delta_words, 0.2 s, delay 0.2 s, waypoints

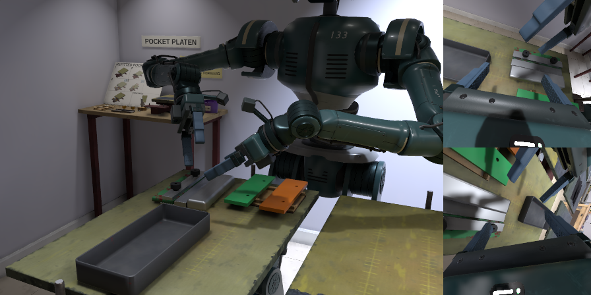R -61 265 942, 13 75 -64, 26 -65 -71, 110. L 2 283 880, -77 56 30, 36 0 93, 110. Base. Camera 1271, 0 26 96, 100 -1 0

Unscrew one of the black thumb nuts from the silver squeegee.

R down 20 away 40 tipaway 18 cw 20 tipright 11 L up 1 tipaway 0 B500500500
